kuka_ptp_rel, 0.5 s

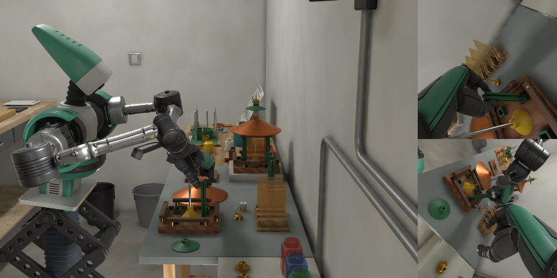R joints 118 86 -97 109 126 -68 -87, 471 -297 241, 46 6 -89, -13 99 0, 23, tips 15 21 124, 15 73 125, 7 43 74, -10 40 66, -21 39 60. L joints 106 3 -97 93 59 -101 81, 482 -65 155, 0 35 -94, -100 -1 -1, 4, tips 16 -33 124, 16 -59 125, 7 -45 62, -10 -43 55, -22 -42 51. Torso joints 224. Base. Camera 573 -1692 700, -4 97 -23, 100 4 -1

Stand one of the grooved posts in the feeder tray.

R: GRIP(23.2)
L: PTP_REL {A1 -0.26, A2 -0.04, A3 -0.20, A4 0.02, A5 -0.23, A6 0.12, A7 0.18}
L: GRIP(4.4)
L: SET_thumb({thumb_x -1.3, thumb_y 12.3, thumb_z 3.2})
L: SET_index({index_x -1.4, index_y -11.0, index_z 3.2})
